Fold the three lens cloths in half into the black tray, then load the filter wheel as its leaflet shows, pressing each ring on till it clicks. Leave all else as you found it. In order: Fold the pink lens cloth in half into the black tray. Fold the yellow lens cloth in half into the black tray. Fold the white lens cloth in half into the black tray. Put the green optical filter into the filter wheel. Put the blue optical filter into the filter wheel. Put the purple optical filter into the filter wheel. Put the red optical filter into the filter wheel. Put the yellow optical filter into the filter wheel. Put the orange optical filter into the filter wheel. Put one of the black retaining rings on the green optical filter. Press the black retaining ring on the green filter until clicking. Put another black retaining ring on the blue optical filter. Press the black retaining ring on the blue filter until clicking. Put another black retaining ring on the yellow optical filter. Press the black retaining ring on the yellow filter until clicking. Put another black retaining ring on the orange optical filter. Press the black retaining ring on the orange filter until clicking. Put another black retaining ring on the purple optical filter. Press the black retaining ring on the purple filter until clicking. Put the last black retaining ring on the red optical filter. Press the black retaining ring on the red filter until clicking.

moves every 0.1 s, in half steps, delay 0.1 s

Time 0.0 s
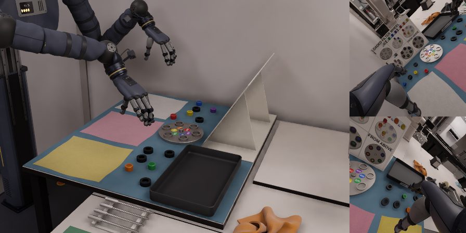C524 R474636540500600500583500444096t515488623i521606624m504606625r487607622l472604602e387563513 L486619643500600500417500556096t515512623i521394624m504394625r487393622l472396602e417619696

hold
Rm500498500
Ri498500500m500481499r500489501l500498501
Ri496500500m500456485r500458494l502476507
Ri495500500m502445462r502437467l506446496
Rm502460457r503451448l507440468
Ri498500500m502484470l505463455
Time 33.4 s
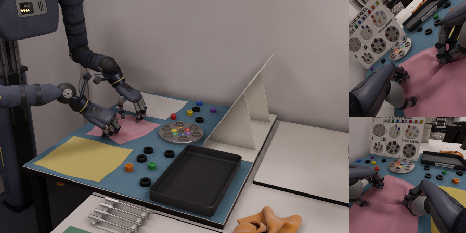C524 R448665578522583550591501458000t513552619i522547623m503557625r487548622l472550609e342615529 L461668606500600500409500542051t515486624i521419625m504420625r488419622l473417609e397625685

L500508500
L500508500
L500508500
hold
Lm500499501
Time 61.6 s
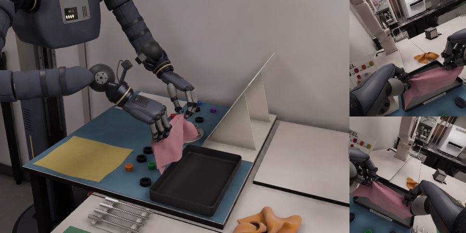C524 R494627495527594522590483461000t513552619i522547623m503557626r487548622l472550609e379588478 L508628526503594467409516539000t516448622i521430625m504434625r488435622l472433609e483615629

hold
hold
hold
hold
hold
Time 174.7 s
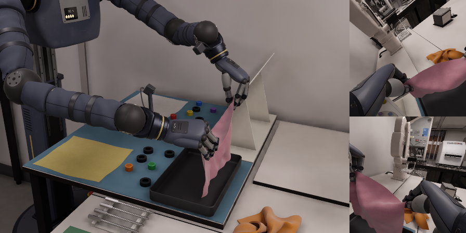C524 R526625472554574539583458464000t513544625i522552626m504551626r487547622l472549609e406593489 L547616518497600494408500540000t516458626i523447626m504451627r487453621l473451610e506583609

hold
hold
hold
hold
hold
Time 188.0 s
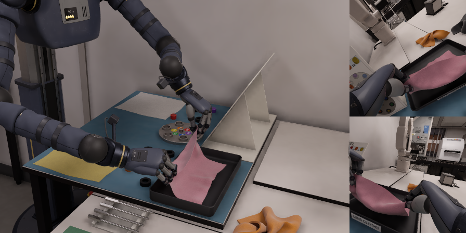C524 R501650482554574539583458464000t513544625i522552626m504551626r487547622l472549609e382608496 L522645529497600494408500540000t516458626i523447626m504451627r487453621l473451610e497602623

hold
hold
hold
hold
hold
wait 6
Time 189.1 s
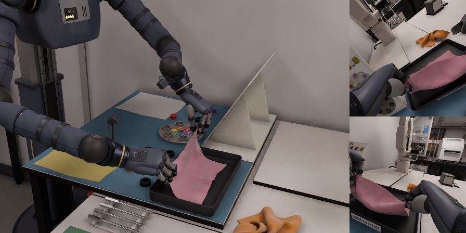C524 R501650482554574539583458464000t513544625i522552626m504551626r487547622l472549609e382608496 L522645529497600494408500540000t517458626i523447626m504451627r487453621l473451610e497602623

hold
hold
hold
hold
hold
hold
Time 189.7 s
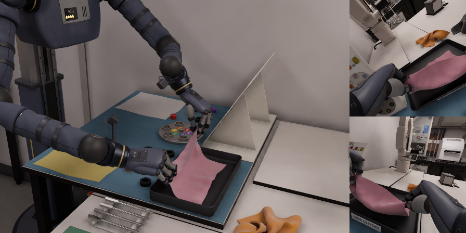C524 R501650482554574539583458464000t513544625i522552626m504551626r487547622l472549609e382608496 L522645529497600494408500540000t516458626i523447626m504451627r487453621l473451610e497602623

hold
hold
hold
hold
hold
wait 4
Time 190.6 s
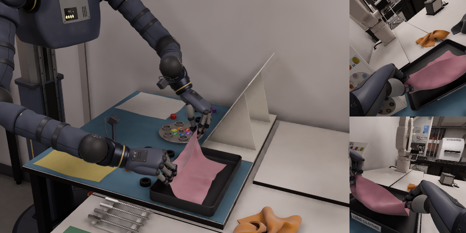C524 R501650482554574539583458464000t513544625i522552626m504551626r487547622l472549609e382608496 L522645529497600494408500540000t517458626i523447626m504451627r487453621l473451610e497602623

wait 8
R503500500 L503500500
R505500497 L505502497
R508500497 L508504497
R510500495 L508504497
R512502495499500502500 L511504496
R514502496 L512504495
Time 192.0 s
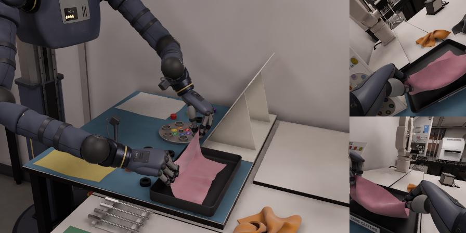C524 R503651481554574539583458464000t513544625i522552626m504551626r487547622l472549609e385608496 L523646528497600494408500540000t517458626i523447626m504451627r487453621l473451610e497601622

R515502495 L515506495
R518502492 L518510495
R521504492497502500500 L521510492
R524504491 L524512491
R523506489496502502500 L524514491
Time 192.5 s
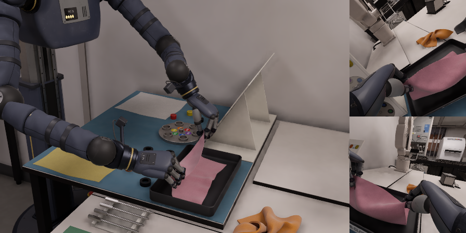C524 R508652479554575538583458465000t513544625i522552626m504551626r487547622l472549609e392608497 L528648526497600494408500540000t516458626i523447626m504451627r487453621l473451610e497601620

R526506488 L524516491
R526508488497502500500 L524516491
R523508489497502500500 L524518491
R521508489496502502500 L521520492
R518508492 L517518493
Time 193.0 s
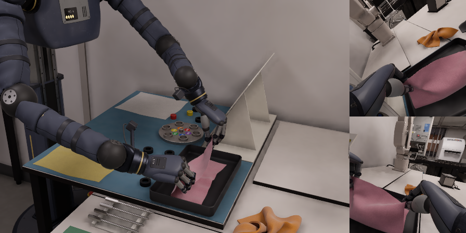C524 R515654476554577535583458465000t513544625i522552626m504551626r487547622l472549609e401607499 L535653524497600494408500540000t516458626i523447626m504451627r487453621l473451610e497599616

R515508495497502503500 L514518496
R514508496 L511518496
R511506494497502500500 L508518497
R507506495497502500500 L508516497
R505504497 L507514498
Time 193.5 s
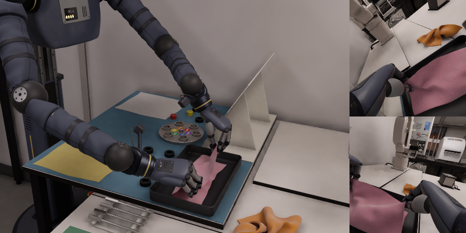C524 R518656474553578533583458464000t513544625i522552626m504551626r487547622l472549609e406606500 L538658523497600494408500540000t516458626i523447626m504451627r487453621l473451610e496599614

R505502497 L504510498
R504504498 L503508500
R503502500499500502500 L503508500
hold
R501500498
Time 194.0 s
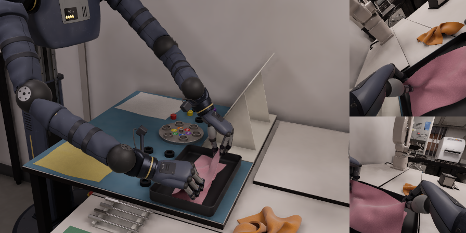C524 R519657474553579532584458465000t513544625i522552626m504551626r487547622l472549609e408605501 L539660522497600494408500540000t517458626i523447626m504451627r487453621l473451610e495599613

hold
hold
hold
R499500502
hold
hold
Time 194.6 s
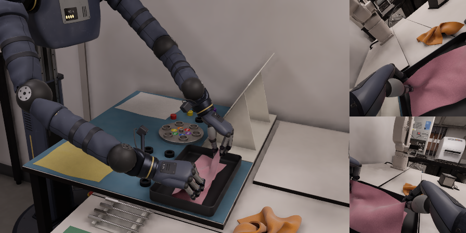C524 R519657474553579532584458465000t513544625i522552626m504551626r487547622l472549609e408605501 L539660522497600494408500540000t517458626i523447626m504451627r487453621l473451610e495599613

hold
hold
hold
hold
hold
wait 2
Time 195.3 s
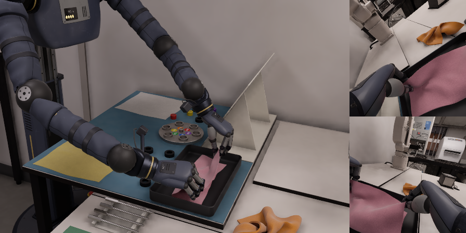C524 R519657474553579532584458465000t513544625i522552626m504551626r487547622l472549609e408605501 L539660522497600494408500540000t517458626i523447626m504451627r487453621l473451610e495599613

hold
hold
hold
hold
hold
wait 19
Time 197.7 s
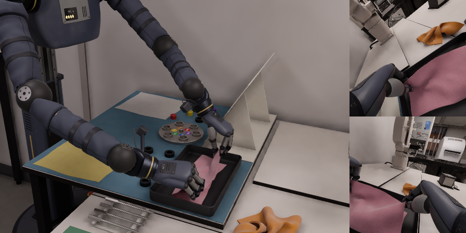C524 R519657474553579532584458465000t513544625i522552626m504551626r487547622l472549609e408605501 L539660522497600494408500540000t517458626i523447626m504451627r487453621l473451610e495599613

hold
hold
hold
hold
hold
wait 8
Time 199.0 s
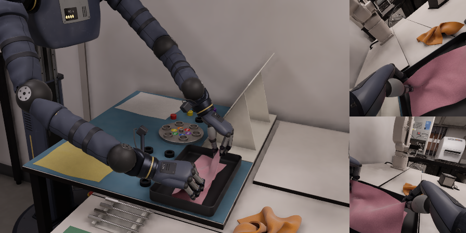C524 R519657474553579532584458465000t513544625i522552626m504551626r487547622l472549609e408605501 L539660522497600494408500540000t517458626i523447626m504451627r487453621l473451610e495599613

hold
hold
hold
hold
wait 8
R497500500 L496502502
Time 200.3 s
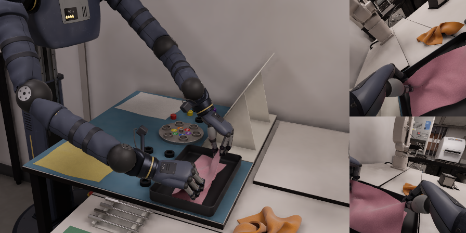C524 R519657474553579532584458465000t513544625i522552626m504551626r487547622l472549609e408605501 L539660522497600494408500540000t517458626i523447626m504451627r487453621l473451610e495599613

R496502502 L493504502
R492504503497502500500 L490506505
R490504505e483502495 L489504504
R490504505 L490504505
R493502502 L492504503
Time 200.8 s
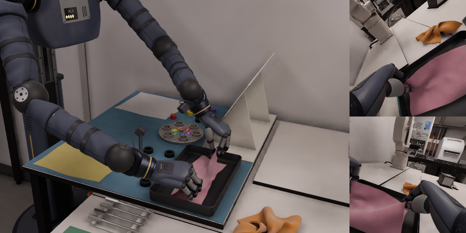C524 R517658474553579530583458464000t513544625i522552626m504551626r487547622l472549609e405606500 L537661523497600494408500540000t517458626i523447626m504451627r487453621l473451610e494600614

R497502503
hold
hold
hold
Rt503513496i499492497m500496498 Lt499485495m500504497l499500500
Rt502505498i499498499m500501499r500506500l499505501 Lt499493497i498503498m500498498r500494501l499495500
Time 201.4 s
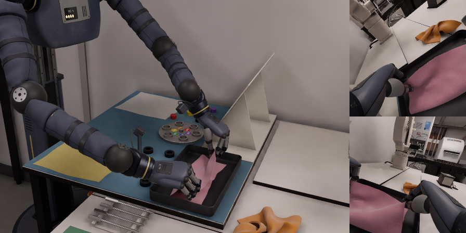C524 R517658475553579530583458464000t513544625i522552626m504551626r487547622l472549609e404606500 L536662523497600494408500540000t517458626i523447626m504451626r487453621l473451610e494601614

Rt502492500i500507500m500509500r500512500l499511501 Lt499506499i499493500m500490499r500486501l497487501
Rt502486499i500512500m500512499r500515501l500516500 Lt499513499i499488500m500486500r500484500l500484500
Rt503485499i500512499m500512500r500509499 Lt499514499i500487500m500486500
Rt501490499m500506500r500507499 Li500493499m500492500r500494500
Rt500497500l501503500 Lt500503500i500499499m500498500l501497499
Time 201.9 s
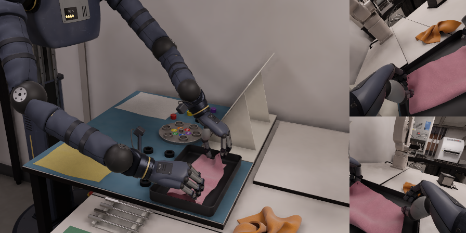C524 R517658475553579530583458464022t515528624i521565626m504565625r487563621l472566609e404606500 L536662523497600494408500540022t515471624i521434626m504435625r487435622l472434610e494601614

Ri500501500
Ll500499500
Ri500499500
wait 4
R500500494 L503498500
R499498489 L506496500
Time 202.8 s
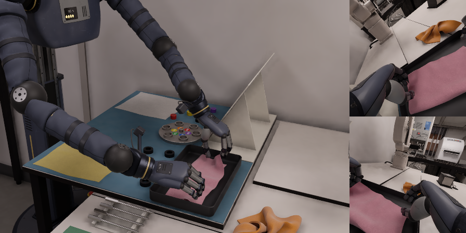C524 R517658474553579530583458464021t515529624i521564626m504565625r487565621l473567609e405606500 L536662523497600494408500540021t515471625i521435625m504436625r487435622l472433609e494601614

R499496486 L507494501
R499496483 L507492501
R497494479 L509486502
R494490476 L507480501e513490503
R490486475499502504500 L504472501
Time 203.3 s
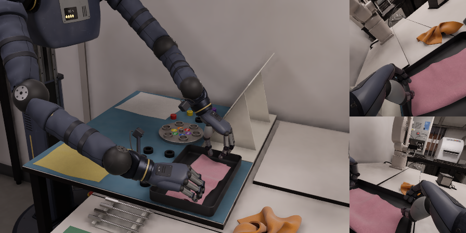C524 R516657469553579530583458464021t515529624i521564626m504565625r487565621l473567609e406604499 L538659524497600494408500540021t515471625i521435625m504436625r487435622l472433609e496599614

R487480478498502509500 L499466502
R485466481498502511500 L492458503
R482456487497502516500 L486448504
R480448493497502516500 L482444505
R479448497498504514500 L476444506
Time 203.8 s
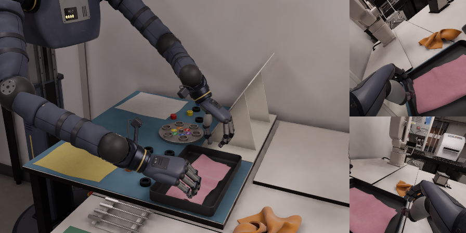C524 R511646465543586527587468463021t515529624i521564626m504565625r487565621l473567609e398597488 L535645525497600494408500540021t515471625i521435625m504436625r487435622l472433609e499598617

R480452498499504513500e467454455 L478450504
R483458501499502510500e475460465 L480456504
R486466501499500507500 L483466504
R489474504500500506500 L487474502
R495482503 L493484502
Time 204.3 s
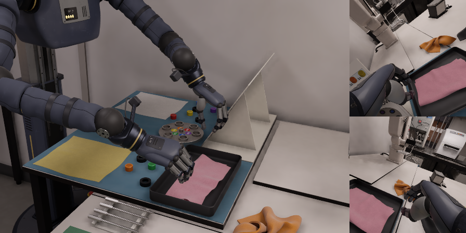C524 R507638465537589525589474462021t515529624i521564626m504565625r487565621l473567609e392588480 L531636525497600494408500540021t515471625i521435625m504436625r487435622l472433609e501597619

R499494502
hold
hold
hold
B499500500
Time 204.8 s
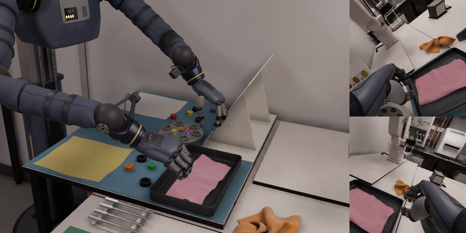C524 R507637465537590525589474462021t515529624i521564626m504565625r487565621l473567609e391588480 L531635526497600494408500540021t515471625i521435625m504436625r487435622l472433609e501597619

B491500500
B476500501
B461500503
B451499506
B447499506
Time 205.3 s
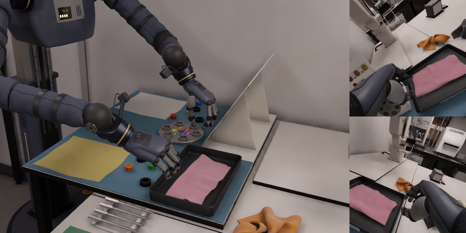C524 R492637474537589525589474462021t515529624i521564626m504565625r487565621l473567609e378588488 L516636535497600494409500540021t515471625i521435625m504436625r487435622l472433609e489597627

B448499505
B457499503
B472499502
R508508494500500503500
hold
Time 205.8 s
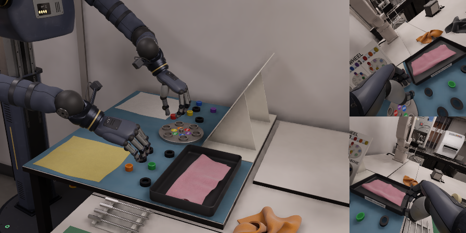C524 R480637484537590525589474463021t515529624i521564626m504565625r487565621l473567609e365588498 L503635545498600494408500539021t515471625i521435625m504436625r487435622l472433609e473597638

hold
hold
hold
hold
hold
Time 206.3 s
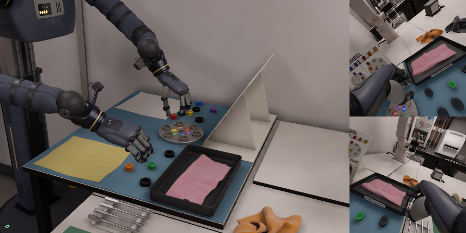C524 R480637484536590525589474463021t515529624i521564626m504565625r487565621l473567609e365588498 L503635545497600494408500540021t515471625i521435625m504436625r487435622l472433609e473597638

hold
hold
hold
Rt500499500i500501500r500501500l500501500 L496498502m500499500 B500500500
R490500505499500502500t500491500i500509500m500509500r500509500l500509500 L489500504t500509500i500491500m500491500r500491500l500491500
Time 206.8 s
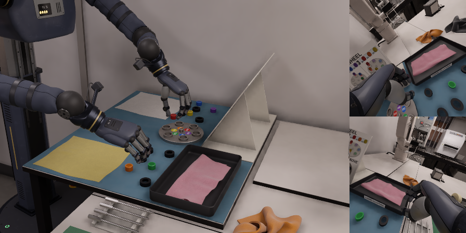C524 R480637484536590525589475462022t515528624i521565626m504565625r487566621l473568609e364588498 L503635544497600494408500540022t515471625i521435625m504435625r487434622l472432609e473597638

R481500513497498503500t500484500i500516500m500515500r500515500l501513500 L480502504500502500500t500516500i500484500m500485500r501489500l500487500
R471502517496498507500l500512500 L469504505500504500500m500487500r500489500l501488500
R467504519495496509500m500507500r500507500l500508500 L461506508500504500500r500492500l500493500
R460506524495496509500 L451510510499506502500
R452510530495496512500 L444514509499506502500
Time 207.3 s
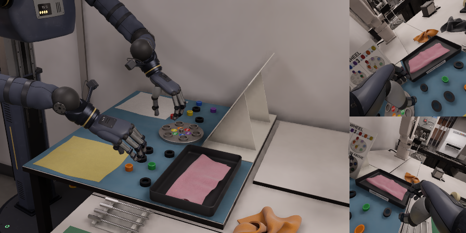C524 R472638488530593522591479466052t515513624i521580626m504580625r487580621l473583610e357587496 L494637546497600493410500543052t515487625i521420625m504420626r487420622l472418610e471600641

R444516536492494515500 L434518509499506502500
R440520538491494516500 L425522506499508502500
R437524538491494516500 L424528505497510500500e481522513
R437528538492492515500 L425532503497508500500
R439536537492492515500 L431538503499508502500
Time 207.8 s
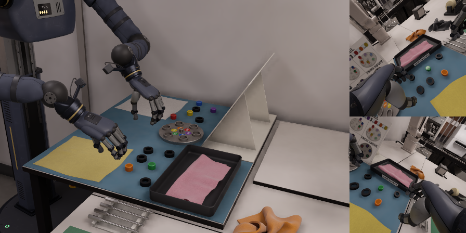C524 R456644497516597516595489472053t515513624i521580626m504580625r487580621l473583610e346586495 L476643548496600492413501549052t515487625i521419625m504420626r487420622l472418610e466606644

R444540533494494513500 L433542500
R451542529495496512500 L442544500500506500500
R459540523496496510500 L452542497500506500500
R467536519495496509500 L462538498499504502500
R474530517496498507500 L470532498499502502500
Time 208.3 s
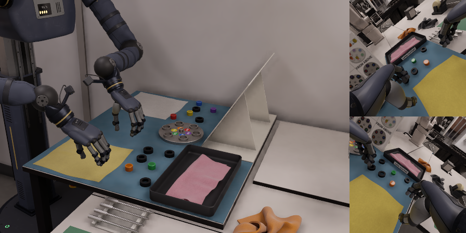C524 R443654504506599511597497476053t515513624i521580626m504580625r487580621l473583610e339587497 L461654547495599491416500554052t515487625i521419625m504420626r487420622l472418610e459612645

R481526513498498506500 L476526497500502500500
R485520508 L481520497500502500500
R490512505 L489510498
R496504502499500502500
hold
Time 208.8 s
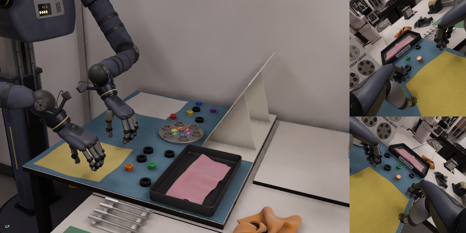C524 R439659506503599510597500477053t515513624i521580626m504580625r487580621l473583610e338588498 L457659547494599491416500554052t515487625i521419625m504420626r487420622l472418610e456614644

L502500501
Le507496501
hold
R500504500 L500504500
R502512501 L498514499
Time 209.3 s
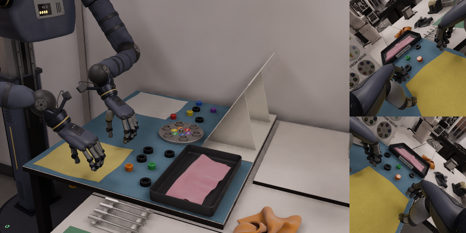C524 R440659506503599510597500477053t515513624i521580626m504580625r487580621l473583610e338588498 L457659547495599491416500554052t515487625i521419625m504420626r487420622l472418610e457613644

R502524501 L498524496
R502534501e510508504 L500534494
R503534500e510508504 L500534494
R501528498 L500528494
R500518500 L500518497
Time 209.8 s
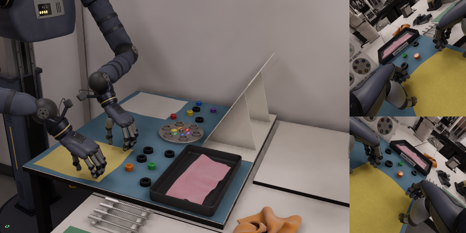C524 R440667506502599510597500477053t515513624i521580626m504580625r487580621l473583610e340591499 L457667545494599492416500554052t515487625i521419625m504420626r487420622l472418610e454614643

hold
hold
R500500500
L500500500
R500502500 L500502500
R502504501 L498504499
